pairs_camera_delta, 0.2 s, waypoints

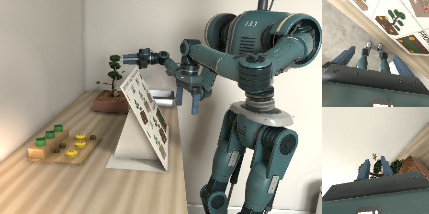R -191 -256 1712, -98 6 -16, -10 58 81, 32. L 93 -2 1152, -5 96 26, -39 -26 88, 110. Base. Camera 1317, 5 -96 -26

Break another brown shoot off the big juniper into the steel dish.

R: position x=-10 y=-1 z=-1
